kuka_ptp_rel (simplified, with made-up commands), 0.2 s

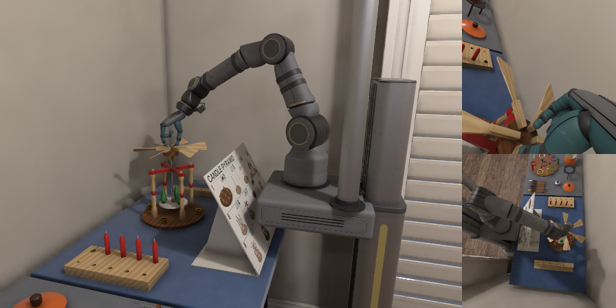R joints 25 19 12 101 38 41 -75, 527 -33 277, 1 0 -100, 82 57 0, 16, tips 12 19 105, 13 59 105, 5 37 62. Torso joints 588. Base. Camera -5 1032 537, 27 -93 -25, -96 -28 0

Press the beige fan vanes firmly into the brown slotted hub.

GRIP(14.0)
SET_thumb({thumb_x -0.3, thumb_y 0.3, thumb_z -1.1})
